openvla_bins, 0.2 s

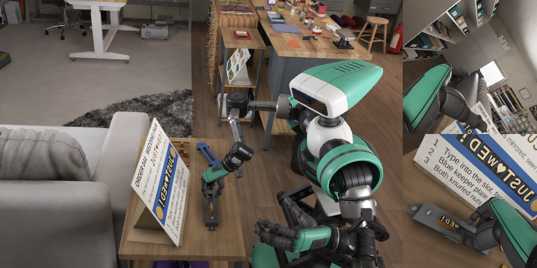R 40 235 1440, -2 86 51, -100 -2 0, 10, tips 15 29 124, 15 65 126, 6 43 74, -9 40 66, -22 39 59. L 182 193 927, -70 -50 50, 70 -36 62, 96, tips 15 12 123, 21 -106 124, 4 -106 125, -13 -107 122, -28 -104 102. Base. Camera 1029, 6 -84 -54

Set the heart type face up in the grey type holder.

130 108 158 133 124 125 28 128 128 128 128 128 128 128 128 128 128 128 128 128 128 128 128 128 128 128 128 128 255 128 128 128 128 128 128 128 128 128 128 128 128 128 128 128 128 128 128
